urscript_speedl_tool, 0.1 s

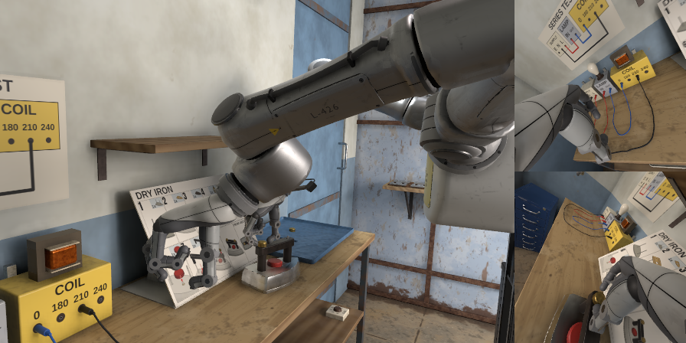R 22 331 1005, 0 100 0, -86 0 -51, 16, tips 16 28 122, 18 73 123, 7 47 80, -11 44 71. L -110 238 537, -16 99 -5, 98 16 -12, 19, tips 16 -26 122, 17 -75 123, 6 -47 80, -11 -43 71. Base. Camera 448, 0 13 99, 100 -3 0

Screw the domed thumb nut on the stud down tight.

speedl(in_tool([0.000, 0.000, 0.000, 0.00, 0.00, 0.00]), a=5) # right
rq_move(231) # right
set_thumb([0.000, 0.000, 0.000]) # right
set_index([0.000, 0.000, 0.000]) # right
set_middle([0.000, 0.000, 0.000]) # right
set_ring([0.000, 0.000, 0.000]) # right
speedl(in_tool([0.000, 0.000, 0.000, 0.00, 0.00, 0.00]), a=5) # left
rq_move(208) # left
set_thumb([0.000, 0.000, 0.000]) # left
set_index([0.000, 0.000, 0.000]) # left
set_middle([0.000, 0.000, 0.000]) # left
set_ring([0.000, 0.000, 0.000]) # left
set_base([0.000, 0.000, 0.00])
